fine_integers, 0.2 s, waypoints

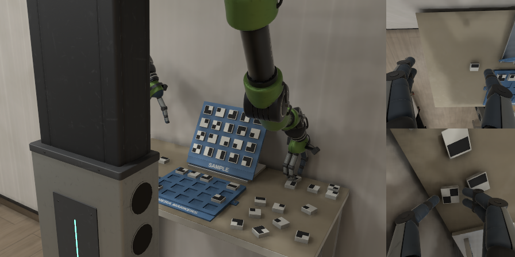R 681 -203 31, 0 0 -100, -96 27 0, 43, tips 0 -31 146, 12 30 146, -12 30 146. L 613 400 158, -1 0 -100, -13 -99 0, 126, tips 0 75 145, 12 -74 147, -12 -74 147. Base. Camera -629 -540 632, 81 49 -32, 52 -85 3
68132,-20274,3106,18957,-25041,83,4340,0,-3056,14599,1151,2997,14637,-1152,2990,14633,61281,40004,15838,31324,-2007,-101,12610,0,7517,14544,1151,-7409,14653,-1152,-7408,14653,0,0,0

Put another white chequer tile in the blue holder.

68303,-20169,1906,19028,-25049,-48,1786,0,-2111,14484,1152,2162,14642,-1151,2156,14638,61354,39998,15803,31321,-2006,-113,12610,0,7519,14542,1152,-7410,14652,-1151,-7410,14652,58,-6,9
